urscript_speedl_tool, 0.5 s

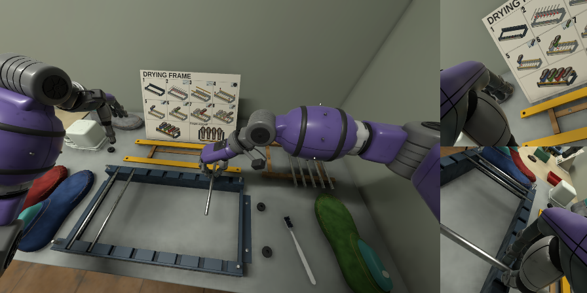R -22 437 271, -7 100 -2, -99 -7 11, 5, tips 15 37 124, 24 57 125, 7 57 125, -10 43 56. L -310 322 368, 0 100 0, 13 0 -99, 96, tips 15 12 123, 21 -106 124, 4 -106 125, -12 -107 122. Base. Head -7 49. Camera 552, 0 75 66, 100 0 0

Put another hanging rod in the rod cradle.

speedl(in_tool([0.102, 0.205, 0.029, -0.16, 0.01, -0.01]), a=5) # right
rq_move(255) # right
set_thumb([0.000, 0.000, 0.000]) # right
set_index([0.000, 0.000, 0.000]) # right
set_middle([0.000, 0.000, 0.000]) # right
set_ring([0.000, 0.000, 0.000]) # right
speedl(in_tool([0.000, 0.000, 0.000, 0.00, 0.00, 0.00]), a=5) # left
rq_move(0) # left
set_thumb([0.000, 0.000, 0.000]) # left
set_index([0.000, 0.000, 0.000]) # left
set_middle([0.000, 0.000, 0.000]) # left
set_ring([0.000, 0.000, 0.000]) # left
set_base([0.000, 0.000, 0.000])
set_head([0.00, 0.00])
